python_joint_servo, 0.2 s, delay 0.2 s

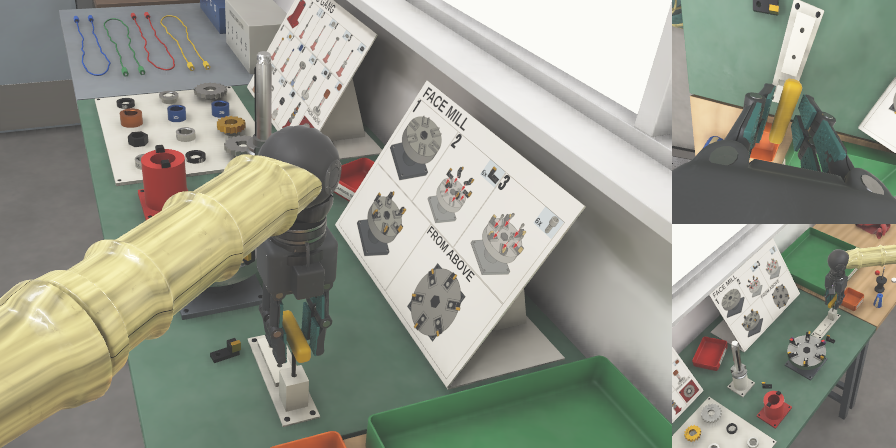R joints 116 47 68 91 107 87 -49, 808 -301 116, 0 0 -100, 100 -3 0, 34. Torso joints 474. Camera 570 -916 700, 35 76 -54, 92 -39 5
arm.servo_j([2.031, 0.822, 1.179, 1.581, 1.875, 1.527, -0.848])
arm.gripper.move(0.034)
torso.move(0.474)

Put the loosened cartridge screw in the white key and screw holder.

arm.servo_j([2.035, 0.821, 1.180, 1.579, 1.878, 1.531, -0.849])
